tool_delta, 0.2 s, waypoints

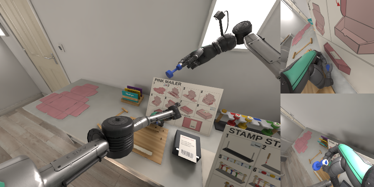R 200 160 454, -81 50 -31, -8 42 90, 15, tips 16 30 124, 24 59 125, 8 60 125, -10 43 56, -22 42 51. L 108 572 434, 0 100 0, 76 0 -65, 16, tips 17 -24 107, 17 -67 108, 7 -44 68, -10 -40 61, -21 -40 55. Base. Head 9 31. Camera 571, -1 58 81, 100 1 0

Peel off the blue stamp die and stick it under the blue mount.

R500501500500500500485t501519494i499496499m498484491r500500500l501499501 L500500499500500500485t501497499i501506498m500500498r500500498l500500499 B500500500 E500500
